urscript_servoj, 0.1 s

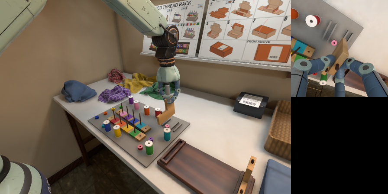R joints 10 37 83 -4 52 82, 549 -121 930, -1 -8 -100, 0 -100 8, 5, tips 0 -17 146, 3 5 145, -7 5 144. Torso joints 274. Base. Camera 108 -431 1228, 62 64 -46, 69 -72 -8
servoj([0.1761, 0.6381, 1.4509, -0.0732, 0.9147, 1.4377])
rq_move(246)
set_thumb([0.000, -0.017, 0.146])
set_index([0.003, 0.005, 0.145])
set_middle([-0.007, 0.005, 0.144])
set_torso([0.274])
set_base([0.000, 0.000, 0.0000])

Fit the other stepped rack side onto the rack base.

servoj([0.2004, 0.5647, 1.5789, -0.2000, 0.8662, 1.4989])
rq_move(239)
set_thumb([0.000, 0.002, 0.135])
set_index([-0.018, -0.011, 0.126])
set_middle([0.012, -0.007, 0.129])
